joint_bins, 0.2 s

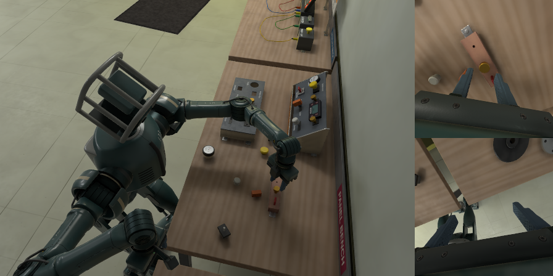R joints 152 70 -115 109 -59 115 -138, 328 -348 244, 1 0 -100, 0 -100 0, 110. L joints 95 25 -80 68 -90 103 101, 563 154 95, -1 0 -100, 84 -54 -1, 43. Torso joints 295. Base. Camera 595 -599 1107, -27 62 -73, 92 40 0

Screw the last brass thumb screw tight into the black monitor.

128 128 128 128 128 128 128 255 128 128 128 127 128 128 128 99 128 128 128 128
